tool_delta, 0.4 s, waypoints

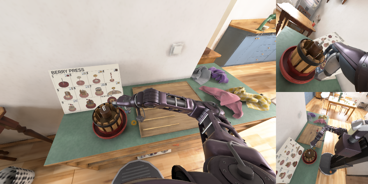R -92 420 260, -30 95 9, -90 -32 30, 30, tips 13 10 94, 13 68 93, 5 37 62, -8 34 55, -17 33 50. Base. Camera 1384, 0 74 68, 100 0 0

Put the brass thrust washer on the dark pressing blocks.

R453457533525486561498t500501496i500501498m500500501r499500500l500500501 B500500500
